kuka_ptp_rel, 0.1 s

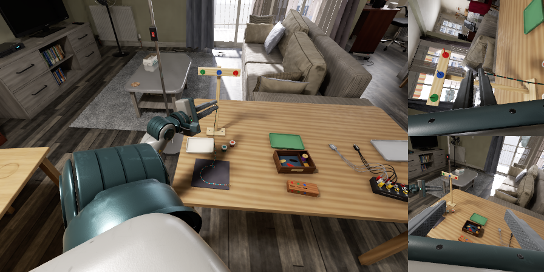R joints 69 22 -16 108 -91 87 -3, 607 -41 1283, 24 91 -35, 97 -26 0, 128. L joints -19 21 48 134 -138 48 -69, 467 595 967, 95 27 -14, -1 -42 -91, 12. Torso joints 668. Camera 97 71 1399, 38 62 -68, 85 -53 0

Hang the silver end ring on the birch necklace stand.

L: PTP_REL {A1 0.49, A2 1.24, A3 -0.23, A4 -0.47, A5 0.55, A6 -2.55, A7 -1.69}
L: GRIP(9.2)
